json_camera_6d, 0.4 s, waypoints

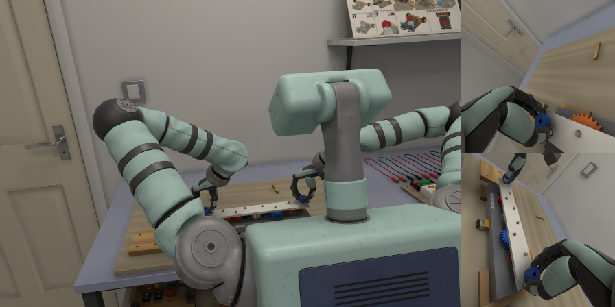R 213 128 908, 5 93 36, -71 -21 67, 18, tips 14 24 104, 20 55 105, 5 55 105. L -70 158 881, 6 93 35, 92 8 -37, 19, tips 13 -24 104, 20 -55 105, 6 -56 105. Base. Camera 1382, -6 -93 -36
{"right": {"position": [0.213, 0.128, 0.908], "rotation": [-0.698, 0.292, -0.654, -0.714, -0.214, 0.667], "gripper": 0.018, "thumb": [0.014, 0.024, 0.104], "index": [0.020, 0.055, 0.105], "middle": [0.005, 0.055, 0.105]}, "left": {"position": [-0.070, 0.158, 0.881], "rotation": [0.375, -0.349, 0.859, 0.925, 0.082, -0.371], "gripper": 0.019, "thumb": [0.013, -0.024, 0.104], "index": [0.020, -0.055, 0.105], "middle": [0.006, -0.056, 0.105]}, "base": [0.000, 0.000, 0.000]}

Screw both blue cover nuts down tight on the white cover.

{"right": {"position": [0.215, 0.128, 0.908], "rotation": [-0.799, 0.252, -0.547, -0.599, -0.248, 0.761], "gripper": 0.003, "thumb": [0.014, 0.040, 0.098], "index": [0.019, 0.047, 0.103], "middle": [0.004, 0.046, 0.102]}, "left": {"position": [-0.069, 0.157, 0.881], "rotation": [0.508, -0.332, 0.795, 0.860, 0.133, -0.493], "gripper": 0.002, "thumb": [0.014, -0.041, 0.099], "index": [0.019, -0.047, 0.102], "middle": [0.005, -0.045, 0.101]}, "base": [0.000, 0.000, 0.001]}
